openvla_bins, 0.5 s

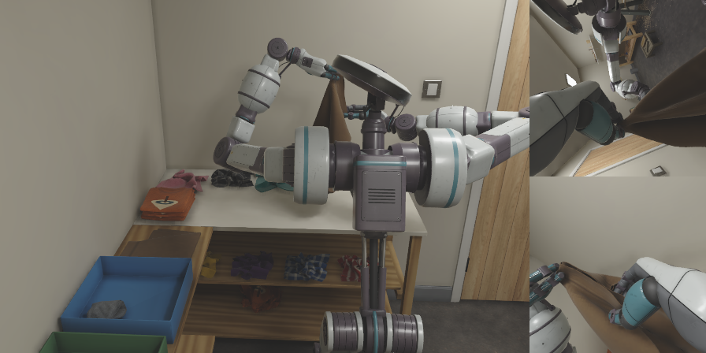R 330 -258 2001, -100 0 1, 1 -42 91, 30, tips 22 33 153, 30 83 154, 6 83 154. L 280 -404 1945, 79 12 60, -53 -35 77, 0, tips 21 -46 154, 31 -64 155, 6 -60 154. Base. Camera 1815, 0 -91 -41

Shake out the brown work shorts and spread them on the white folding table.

128 127 128 128 128 128 64 128 128 128 128 128 128 128 128 128 128 128 128 128 128 128 0 128 128 128 128 128 128 128 128 128 128 128 128
